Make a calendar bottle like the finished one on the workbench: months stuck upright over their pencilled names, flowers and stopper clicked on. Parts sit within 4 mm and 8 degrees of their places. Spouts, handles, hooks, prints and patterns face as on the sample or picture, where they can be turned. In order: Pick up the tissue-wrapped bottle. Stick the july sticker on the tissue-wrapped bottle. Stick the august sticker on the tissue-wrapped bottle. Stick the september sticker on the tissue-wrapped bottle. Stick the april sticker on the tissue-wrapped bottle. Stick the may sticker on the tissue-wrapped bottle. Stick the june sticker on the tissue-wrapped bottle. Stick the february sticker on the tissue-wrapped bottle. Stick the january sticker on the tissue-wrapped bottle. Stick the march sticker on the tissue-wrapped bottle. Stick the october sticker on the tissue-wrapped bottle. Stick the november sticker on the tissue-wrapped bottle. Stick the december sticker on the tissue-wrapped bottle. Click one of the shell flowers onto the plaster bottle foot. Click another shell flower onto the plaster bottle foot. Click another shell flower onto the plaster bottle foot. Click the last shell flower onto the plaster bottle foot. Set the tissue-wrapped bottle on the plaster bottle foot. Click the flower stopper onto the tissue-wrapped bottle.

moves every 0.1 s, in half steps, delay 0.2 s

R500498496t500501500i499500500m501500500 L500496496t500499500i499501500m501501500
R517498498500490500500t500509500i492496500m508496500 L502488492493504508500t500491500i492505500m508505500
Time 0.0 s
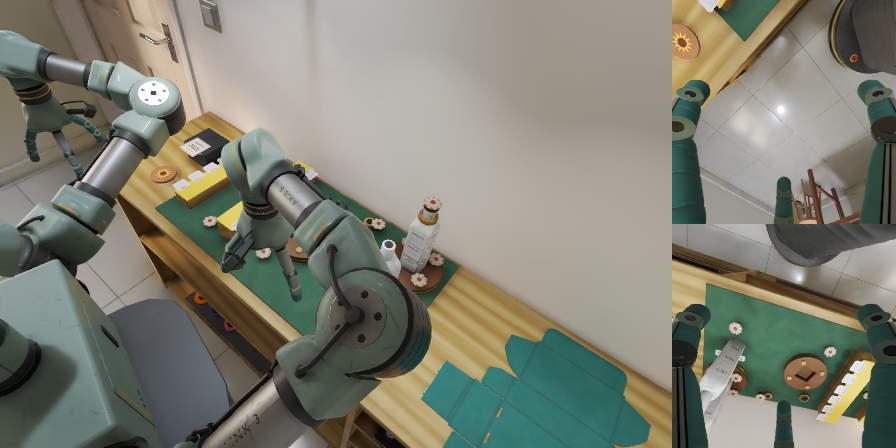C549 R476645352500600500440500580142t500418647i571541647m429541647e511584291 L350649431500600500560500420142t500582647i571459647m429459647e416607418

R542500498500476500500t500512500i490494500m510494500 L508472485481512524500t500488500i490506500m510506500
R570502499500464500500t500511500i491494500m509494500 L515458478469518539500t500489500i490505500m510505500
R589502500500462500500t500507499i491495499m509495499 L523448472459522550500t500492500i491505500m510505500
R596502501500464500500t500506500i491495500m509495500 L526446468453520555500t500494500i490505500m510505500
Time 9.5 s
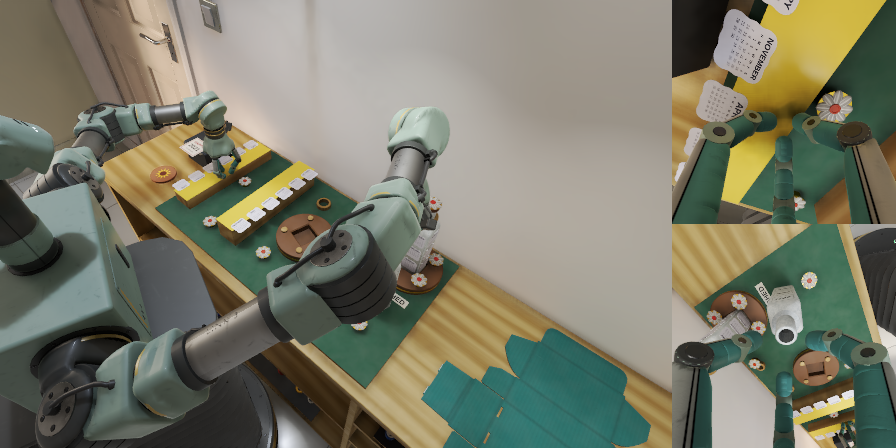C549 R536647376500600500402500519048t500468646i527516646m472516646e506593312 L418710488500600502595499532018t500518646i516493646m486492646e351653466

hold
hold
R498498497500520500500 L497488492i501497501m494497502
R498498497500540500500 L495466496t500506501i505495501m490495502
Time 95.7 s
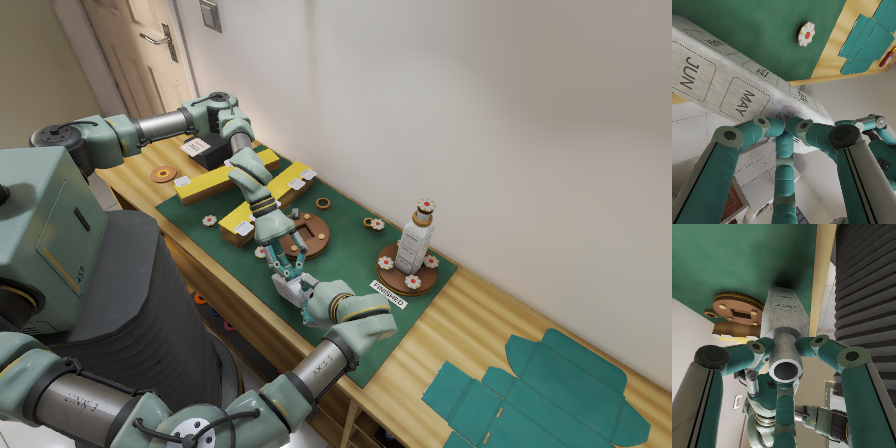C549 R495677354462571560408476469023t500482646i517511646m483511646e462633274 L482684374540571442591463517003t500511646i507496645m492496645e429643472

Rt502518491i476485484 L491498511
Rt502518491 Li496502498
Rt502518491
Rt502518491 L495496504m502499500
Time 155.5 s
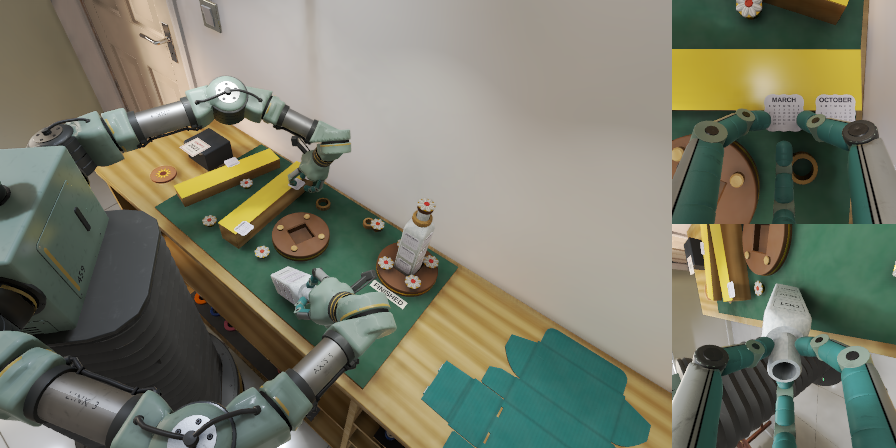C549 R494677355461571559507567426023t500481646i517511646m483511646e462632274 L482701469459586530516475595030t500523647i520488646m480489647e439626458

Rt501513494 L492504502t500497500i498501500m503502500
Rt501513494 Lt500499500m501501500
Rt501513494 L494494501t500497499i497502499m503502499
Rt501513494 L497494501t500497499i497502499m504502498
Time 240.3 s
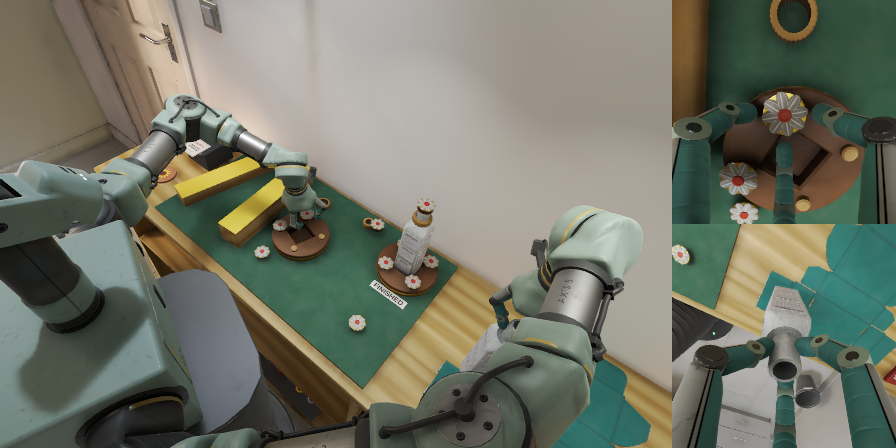C549 R581646321500600500573500432023t500482646i517511646m484511646e533593268 L485711441510598518599489507055t500538646i533481647m473485646e414634450

Rt502518491
Rt502518491
Rt502518491 L501490504492500503500m499499500
Rt502518490 L505480514481500511500
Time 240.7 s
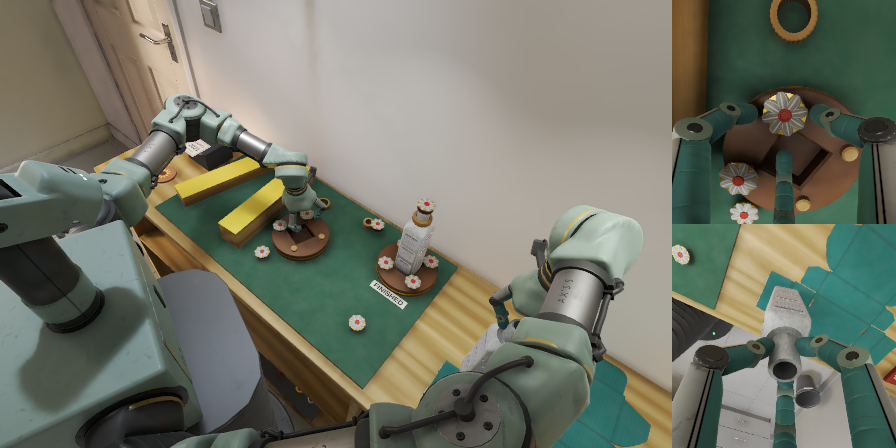C549 R581646321500600500573500432023t500482646i517511646m484511646e533593268 L485711441510598518599489507057t500537647i532482647m469482646e414634450

Rt502518490 L509472520474502516500
Rt502518491 L513470522474502516500
Rt502518491i475486484 L510476517480502509500
Rt502518491 L506484508489500505500
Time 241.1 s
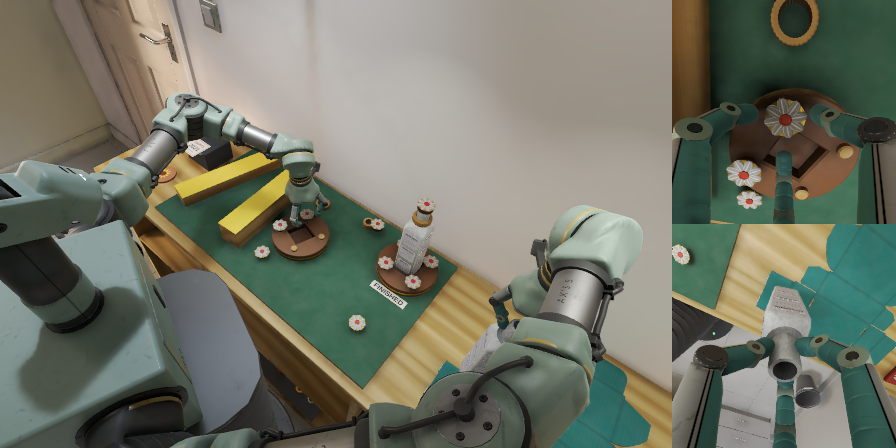C549 R581646321500600500573500432023t500482645i517511646m484511646e533593268 L486708444502600505600498507057t500537647i532481647m468482646e417632449

Rt502518491
Rt502518491
Rt502518491
Rt502518490
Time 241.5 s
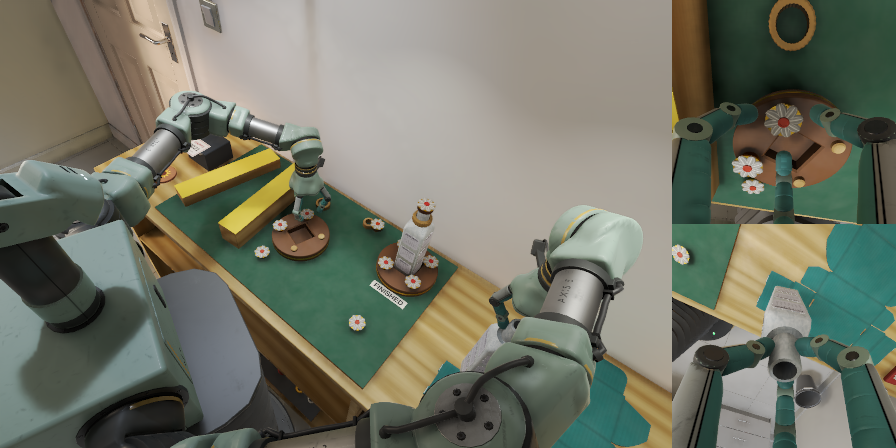C549 R581646321500600500573500432023t500482646i516511646m484511646e533593268 L487706445500600500600500507057t500537647i532482647m468481646e418631449

Rt502518490 L497504500
Rt502518491 L497514500
Rt502518491 L497518500
Rt502518491 L497516500
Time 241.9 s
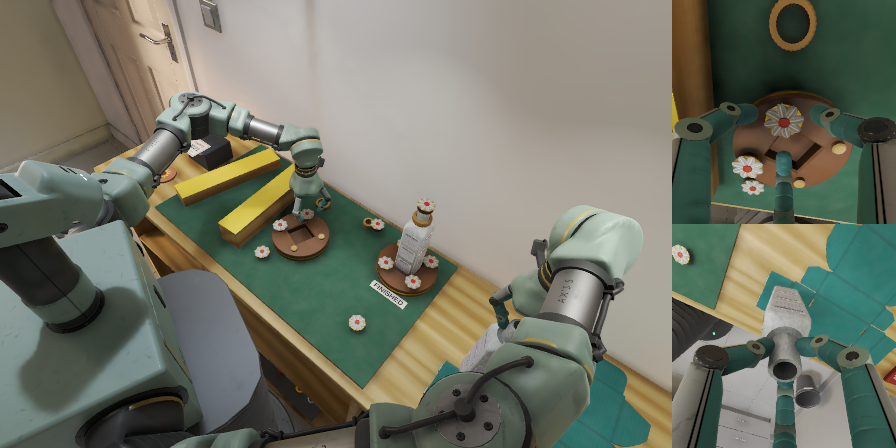C549 R581646321500600500573500432023t500482645i516511646m483511646e533593268 L487707445500600500600500507057t500537647i532482647m468481646e418632449

Rt502518491 L497510500
Rt502518491
Rt502518491
Rt502518491 Lt500498500
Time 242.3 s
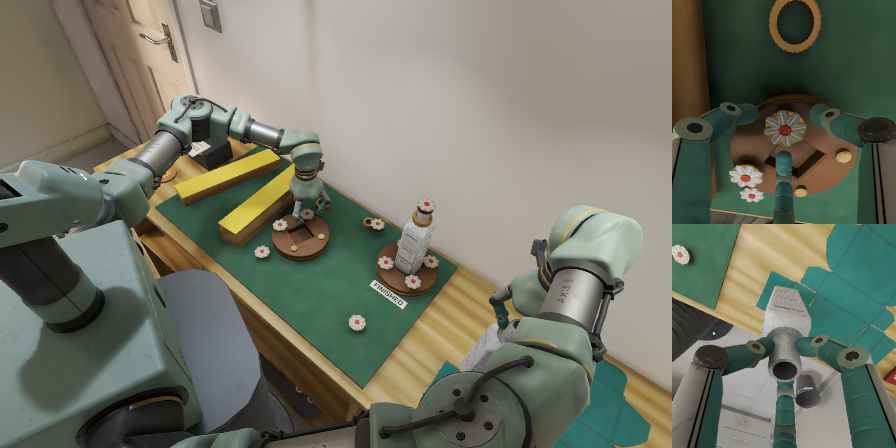C549 R581646321500600500573500432023t500482646i516511646m483511646e533593268 L487710445500600500600500507057t500537647i532482647m468481646e418633449

Rt502518490 Lt500494500i496503500m504502500
Rt502518490
Rt502518490 Lt500494500i496502500m504502500
Rt502518491 Lt500494500i496502500m504502500
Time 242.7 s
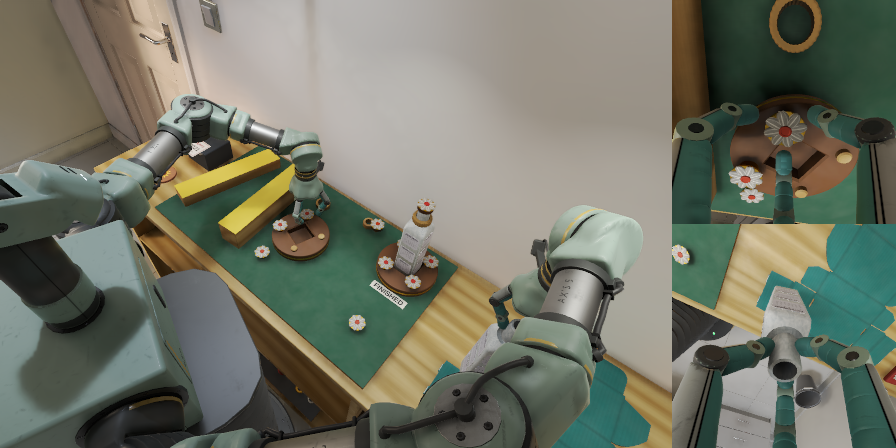C549 R581646321500600500573500432023t500482645i516511646m483511646e533593268 L487710445500600500600500507050t500532647i529483647m471483646e418633449

Rt502518491 Lt500494500i496502500m504502500
Rt502518491 Lt500497500i496502500m504502500
Rt502518491 Lt500500499i496502500m503502500
Rt502518491 Li496502500m499500500
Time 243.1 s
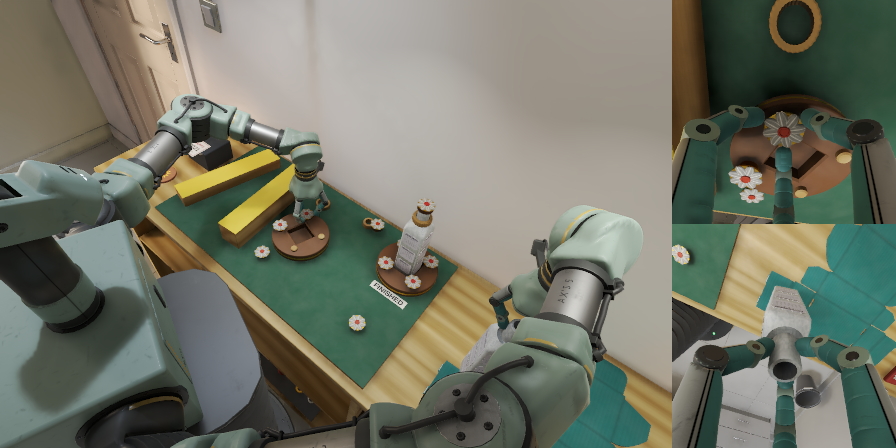C549 R581646321500600500573500432023t500482646i516511646m483511646e532593268 L487710445500600500600500507040t500527647i525486647m475485646e418633449

Rt502518491 Lt500498499i499500500m500501500
Rt502518491 Lt500485495i485509493m516509493
Rt502518491 Lt500476490i474515485m527516486
Rt502518491 Lt500479491i477514487m524514488
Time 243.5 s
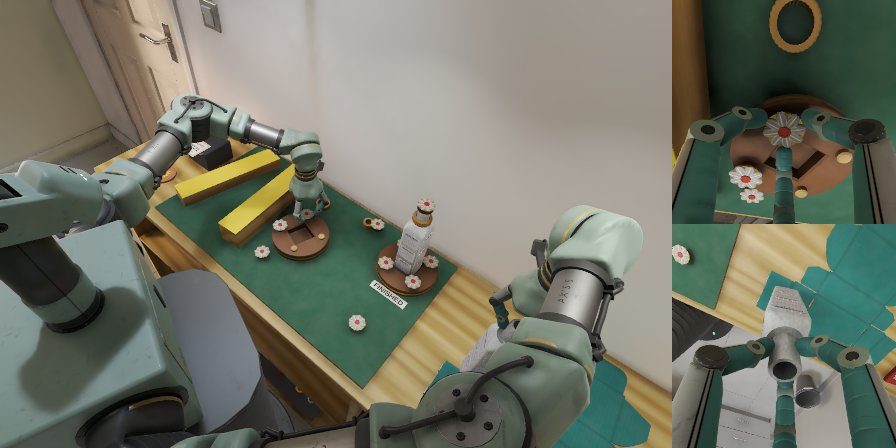C549 R581646321500600500573500432023t500482646i516511646m483511646e532593268 L487710445500600500600500507037t500526646i522487646m476486646e418633449

Rt502518491 L499500498t500477489i474515485m526516485
Rt502518490 L499506498
Rt502518490 L499512498m526517485
Rt502518491 L498516497
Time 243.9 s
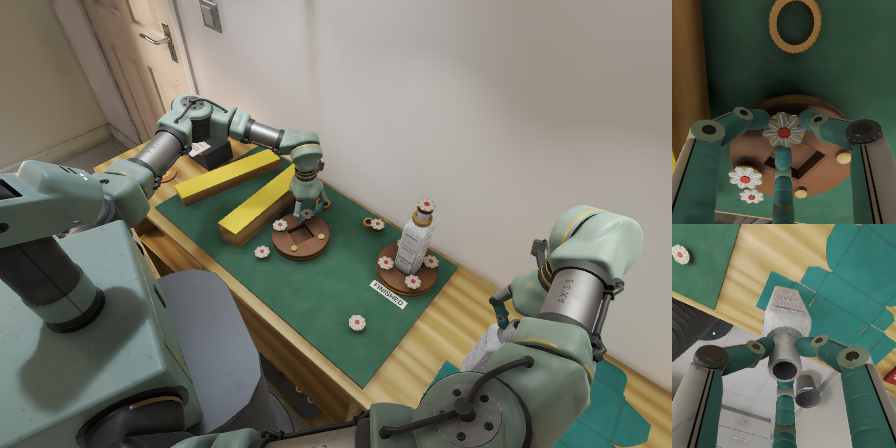C549 R581646321500600500573500432023t500482646i516511646m483511646e532593268 L487710445500600500600500507035t500525646i522488646m477486646e418633449

Rt502518491i475485484 L496518498t500475488i471516482m529519482
Rt502518491 L496516498t500472485i468518478m532521479
Rt502518491 L496510498t500469483i465520475m534523476
Rt502518491 L496500498
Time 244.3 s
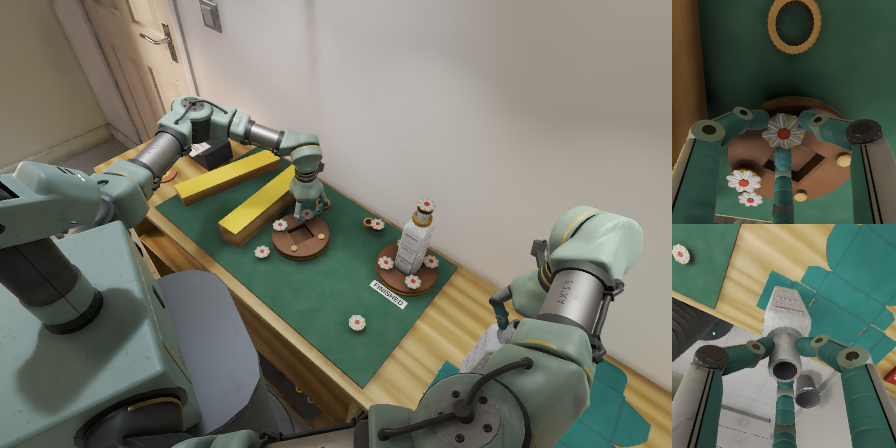C549 R580646320500600500573500432023t500481646i517511646m484511646e533593268 L487711445500600501600500508034t500525646i521488645m477486645e419634449

Rt502518491 L496496498
Rt502518491
Rt502518491
Rt502518491
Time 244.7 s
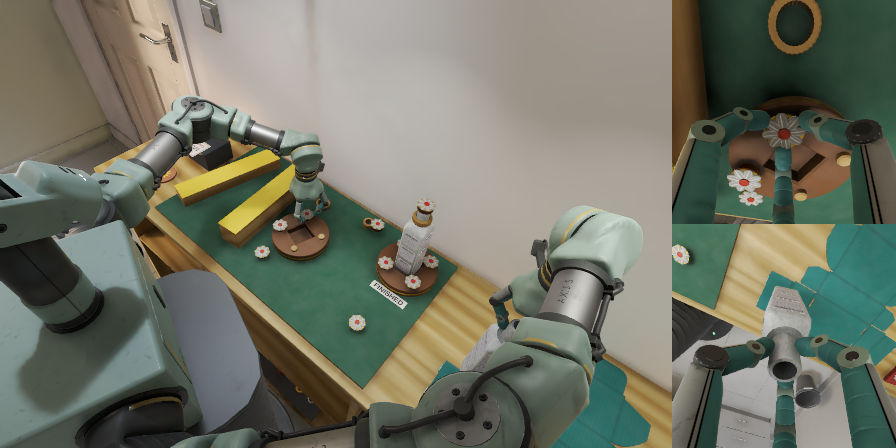C549 R581646321500600500573500432023t500481646i517511646m484511646e533593268 L487711445500600500600500507034t500524646i521488645m477486645e419634449

Rt502518491
Rt502518491 Lt500476488i472516483m528519483
Rt502518490 Lt500488496i486508494m514510494
Rt502518491 L498496497t500501500i499500500m501500500
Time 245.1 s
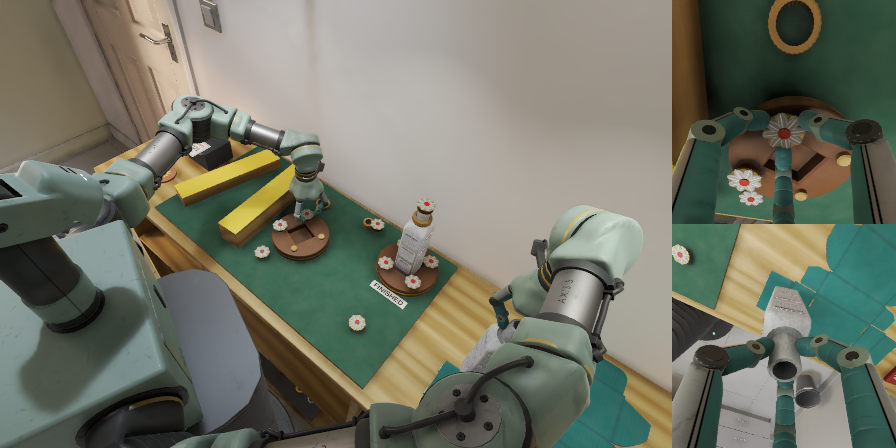C549 R581646321500600500573500432023t500481646i517511646m484511646e532593268 L487711445500600500600500507034t500525646i521488645m477486645e418634449

Rt502518491 L498494497t500501500i501499500m499499500
Rt502518491 L498492497t500502500i502499500m498499500
Rt502518491 L499482498t500502500i502498500m497498500
Rt502518491 L499466498t500506499i505497500m495497500
Rt502518491 L486454488499510498500t500506499i505497500m496498500
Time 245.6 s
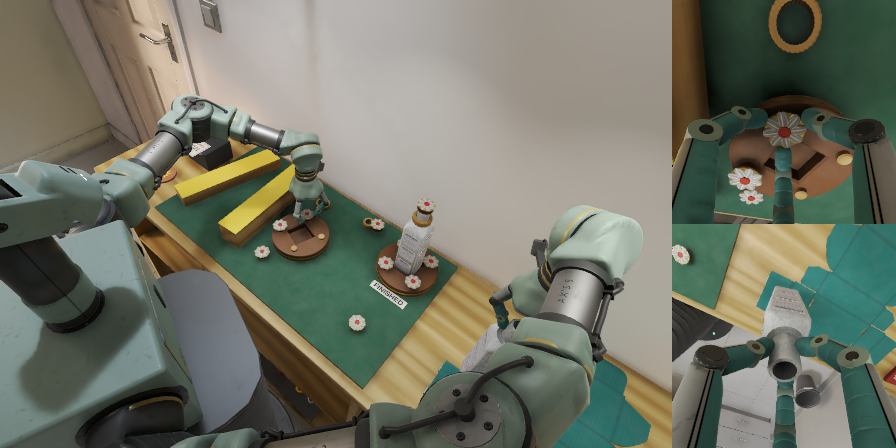C549 R581646321500600500573500432023t500481646i517511646m484511646e532593268 L487710445499600500600500507041t500528647i524487646m475485646e418633449

Rt502518491 L468452469499522498500t500504500
Rt502518491 L446462448500534500500
Rt502518491 L429478430500540500500m499500501
Rt502518491 L418492418500542500500
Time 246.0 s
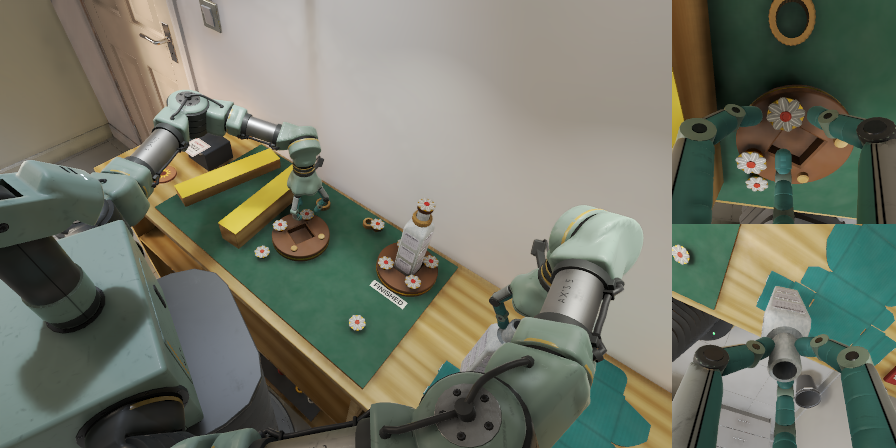C549 R581646321500600500573500432023t500481646i517511646m484511646e532593268 L484703442500600500600500499051t500534646i529484646m471482646e413629450

Rt502518491 L413500415500540500500e450494506
Rt502518491 L413504412500540500500
Rt502518491 L414508414500542500500
Rt502518491 L424514424498540501500
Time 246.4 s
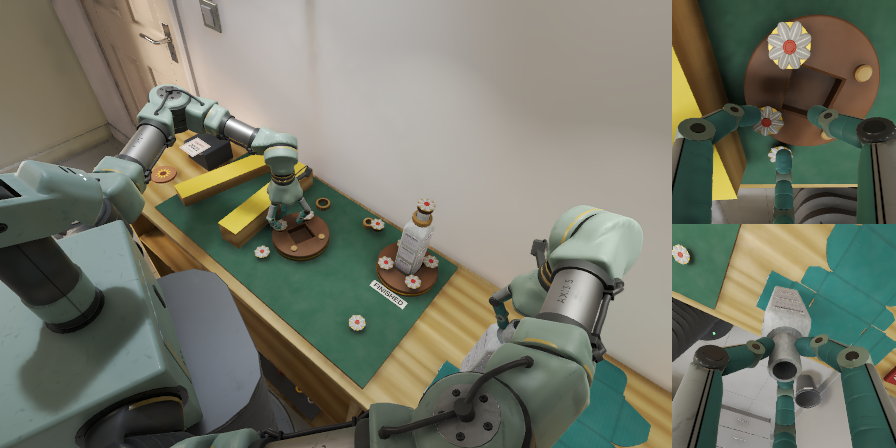C549 R581646321500600500573500432023t500481646i517511646m484511646e533593268 L470702428501600501597500474052t500534646i529483646m470482647e403628451

Rt502518491 L441522441498536501500i501499500
Rt502518491 L462520463498526501500
Rt502518491 L482514481
Rt502518491
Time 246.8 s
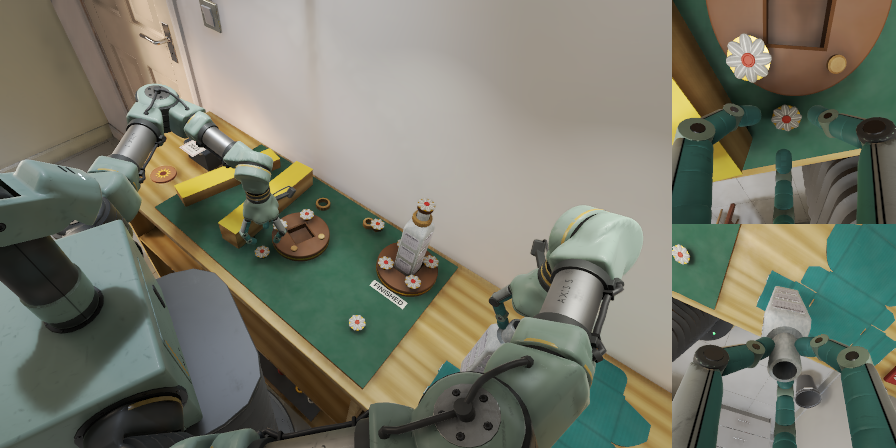C549 R581646321500600500573500432023t500481646i517511646m484511646e533593268 L458705416501600500588500452053t500534646i530483646m470482647e399630451

Rt502518491m525485484
Rt502518491
Rt502518490
Rt502519490m525486484 L496514498
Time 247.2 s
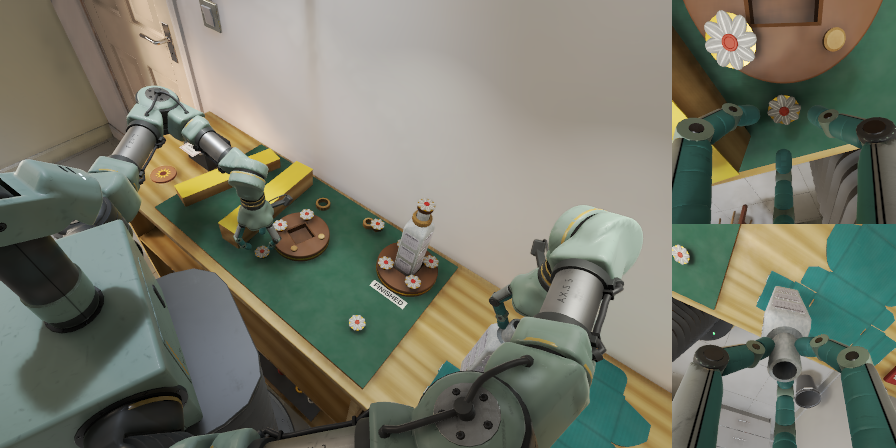C549 R581646321500600500573500432023t500481646i516511646m483511646e533593268 L456707415500600500586500449053t500534646i530483646m470482647e399630451

Rt502519490 L496540498501500502500
Rt502519491 L496556498
Rt502518490i475486484 L498556497
Rt502519490 L498540497
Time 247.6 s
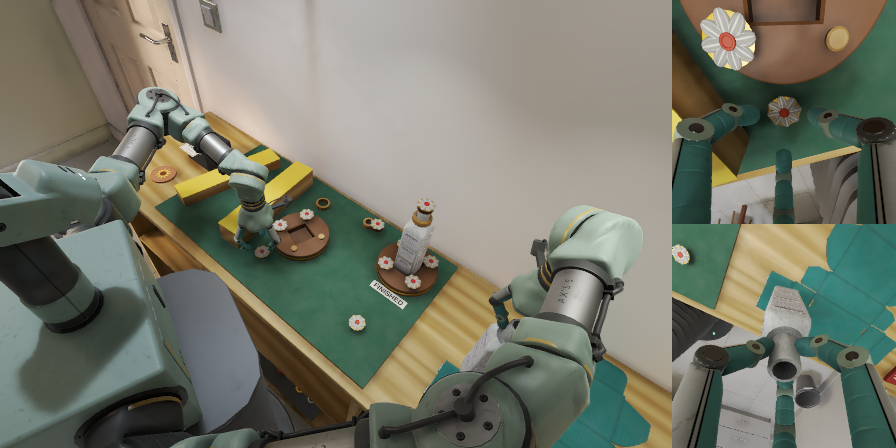C549 R581646321500600500573500432023t500481646i516511646m483511646e533593268 L456711415500600500586500449053t500534646i530483646m470482647e400633451

Rt502519490
Rt502519490
Rt502518490
Rt502518490 Lm501501499
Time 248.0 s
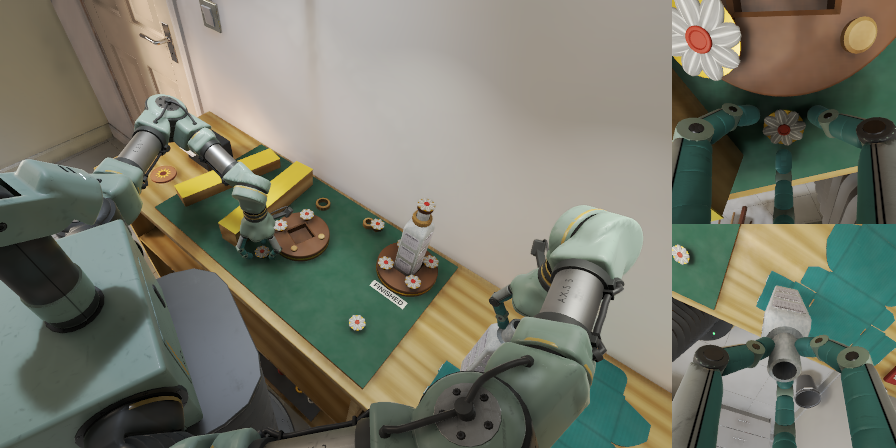C549 R581646321500600500573500432023t500481646i516511646m483511646e533593268 L456718414499600500586501449053t500534646i530483646m470482647e401636451

Rt502519490 Lt500496500i497502500m505503499
Rt502518491 Lm504503500
Rt502518491 Lt500496500i497502500m504502500
Rt502518491 Lt500496500i497502500m504502500
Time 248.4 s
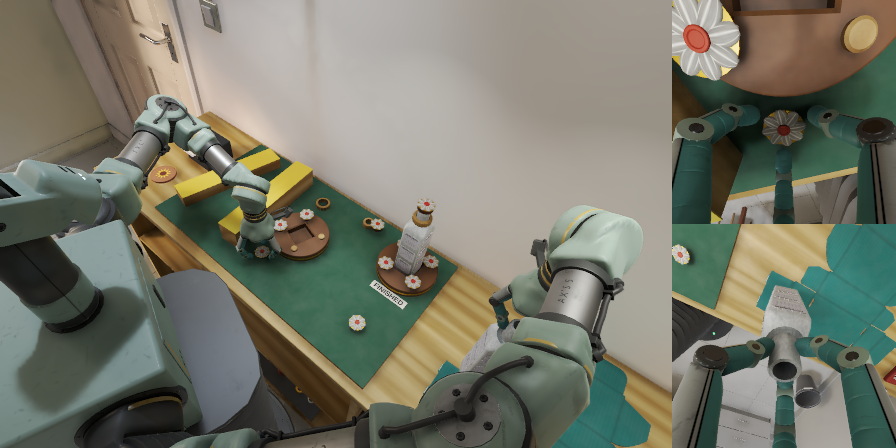C549 R581646321500600500573500432023t500482646i516511646m483511646e533593268 L456718414499600500586501449049t500532646i529483646m473484646e401636451

Rt502518490 Lt500496500i497502500m504502500
Rt502518490 Lt500496500i497502500m504502500
Rt502518491 L497498500t500496500i497502500m504502500
Rt502518491 Lt500498499i498501499m502502499
